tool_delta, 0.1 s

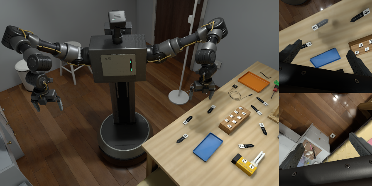R -480 858 760, 0 100 0, 100 0 6, 110. L 370 916 902, 0 100 0, 100 0 6, 110. Camera 1157, 0 70 72, 100 0 0

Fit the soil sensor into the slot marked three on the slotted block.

R538459500500500511500 L455464500500500511500
